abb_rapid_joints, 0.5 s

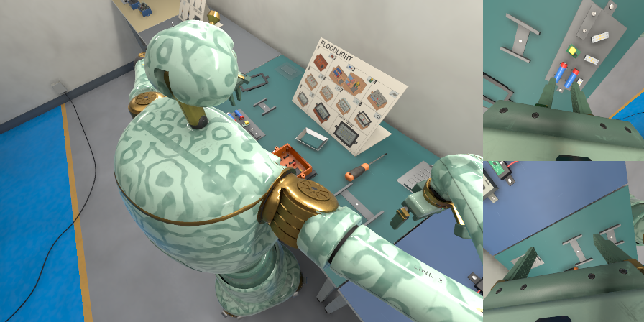R joints 59 98 -62 129 118 -96 3, 310 -425 189, 0 1 -100, -85 53 0, 110. L joints 86 65 -94 104 110 -93 -24, 449 352 121, 0 0 -100, -100 4 0, 30. Torso joints 345. Base. Camera -97 -331 855, 34 49 -81, 65 -74 -18
T_ROB_R: MoveAbsJ [59.2,98.3,-61.6,129.2,117.6,-95.5,3.1], vmax, fine, tool0;
T_ROB_R: g_MoveTo 110.0;
T_ROB_L: MoveAbsJ [85.6,65.1,-93.6,104.5,110.1,-93.2,-24.3], vmax, fine, tool0;
T_ROB_L: g_MoveTo 29.9;
Set_torso [345.0];
Set_base [0.0,0.0,0.0];

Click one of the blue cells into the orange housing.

T_ROB_R: MoveAbsJ [59.3,98.3,-61.6,129.3,117.7,-95.6,3.2], vmax, fine, tool0;
T_ROB_L: MoveAbsJ [77.9,62.8,-95.6,96.5,101.5,-81.3,-47.9], vmax, fine, tool0;
Set_base [0.1,-0.2,0.0];
